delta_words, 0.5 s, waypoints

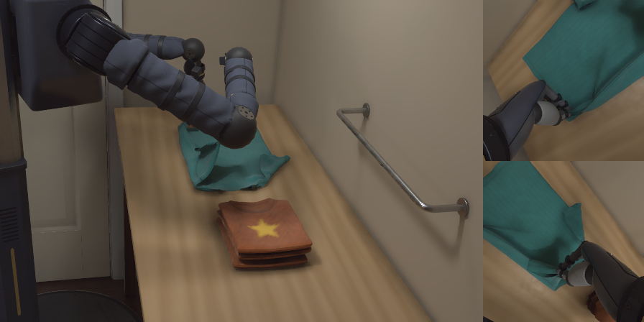R -1 742 1574, -54 81 -20, 76 58 28, 0, tips 14 44 124, 22 46 124, 8 54 127, -13 47 122, -28 49 110. L -107 817 1847, -49 87 -7, -86 -49 -13, 0, tips 15 -40 125, 22 -51 126, 5 -50 125, -13 -47 122, -28 -49 109. Camera 864, 3 46 89, 100 -7 0

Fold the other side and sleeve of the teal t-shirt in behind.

R right 37 down 23 away 9 tipnear 2 cw 1 tipleft 6t508542472i496477487m496484491l500501500 L right 11 down 4 away 3 tipnear 1 tipleft 6t507452470i496527486m500513493r500500500l500500500
